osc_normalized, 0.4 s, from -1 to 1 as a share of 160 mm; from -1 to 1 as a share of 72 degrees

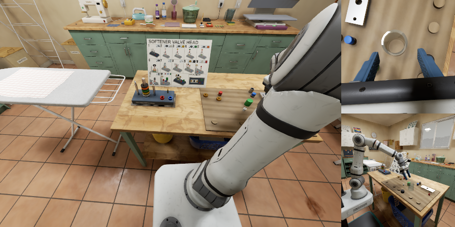R 399 -390 136, 8 -50 -86, -98 -18 1, 66. Base. Camera 0 146 527, 63 -3 -77, -5 -100 0

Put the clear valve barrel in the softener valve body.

[0.072, -0.178, 0.005, 0.005, -0.002, -0.018, -0.19, 0.000, 0.000, 0.000]
